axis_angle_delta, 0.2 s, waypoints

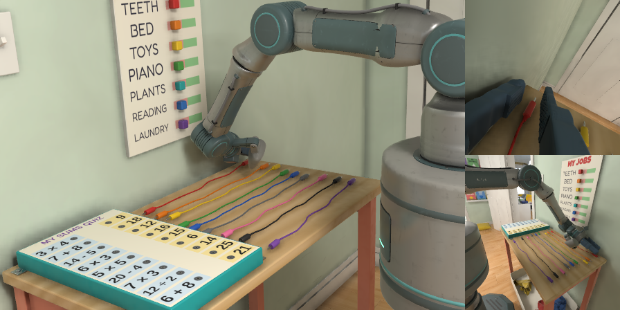R 539 -582 43, -19 -90 -39, -98 18 8, 28. Base. Camera 187 1064 535, 23 -93 -29, -97 -22 -5

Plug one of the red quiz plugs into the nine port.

position: 0.2 0.2 -1.1; rotation: 0.02 0.03 1.00 0.8; gripper: 2.2
base: 0.0 0.0 0.0
